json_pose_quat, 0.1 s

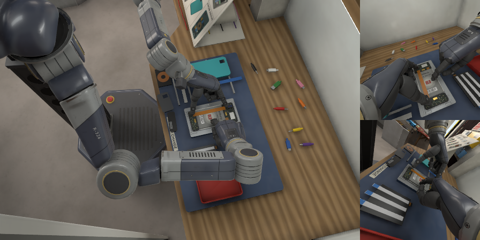R 451 -294 28, -1 9 -100, -12 99 9, 0, tips 33 78 95, 29 110 121, 5 40 64, -10 38 58, -22 37 54. L 422 -192 52, 8 -46 -89, -99 -17 0, 66, tips 15 8 124, 15 -102 125, 6 -44 75, -10 -40 66, -22 -39 60. Base. Camera 342 -577 920, -2 37 -93, 100 -5 -4
{"right": {"position": [0.451, -0.294, 0.028], "rotation": [0.005, 0.061, -0.997, -0.045], "gripper": 0.000, "thumb": [0.033, 0.078, 0.095], "index": [0.029, 0.110, 0.121], "middle": [0.005, 0.040, 0.064], "ring": [-0.010, 0.038, 0.058], "little": [-0.022, 0.037, 0.054]}, "left": {"position": [0.422, -0.192, 0.052], "rotation": [0.154, 0.743, -0.625, 0.183], "gripper": 0.066, "thumb": [0.015, 0.008, 0.124], "index": [0.015, -0.102, 0.125], "middle": [0.006, -0.044, 0.075], "ring": [-0.010, -0.040, 0.066], "little": [-0.022, -0.039, 0.060]}, "base": [0.000, 0.000, 0.000]}

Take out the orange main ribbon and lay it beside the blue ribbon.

{"right": {"position": [0.450, -0.296, 0.021], "rotation": [0.003, 0.061, -0.998, -0.027], "index": [0.028, 0.099, 0.124], "little": [-0.021, 0.037, 0.055]}, "left": {"rotation": [0.155, 0.743, -0.625, 0.183], "index": [0.015, -0.101, 0.125], "little": [-0.021, -0.039, 0.060]}}
